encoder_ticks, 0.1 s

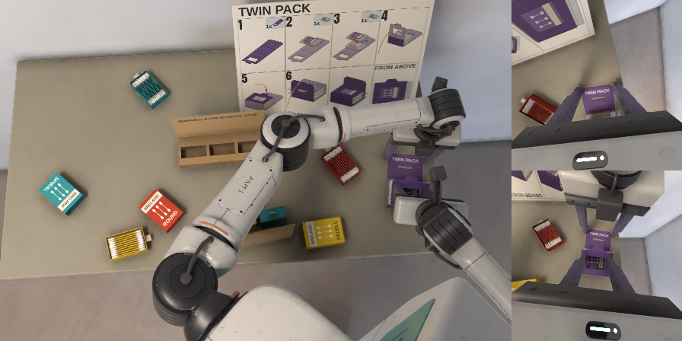R joints 72 16 -84 99 -129 74 -131, 507 60 61, 41 28 -87, 57 -82 0, 52. L joints 76 13 -79 54 -106 88 74, 590 117 12, 0 0 -100, 57 -82 0, 79. Torso joints 357. Base. Camera 71 115 1147, 22 20 -95, 65 -76 -1
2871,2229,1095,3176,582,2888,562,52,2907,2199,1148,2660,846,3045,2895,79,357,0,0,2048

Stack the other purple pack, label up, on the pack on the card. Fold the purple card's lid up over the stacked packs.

2863,2227,1088,3170,570,2878,563,52,2905,2198,1147,2657,845,3043,2893,73,357,0,0,2048
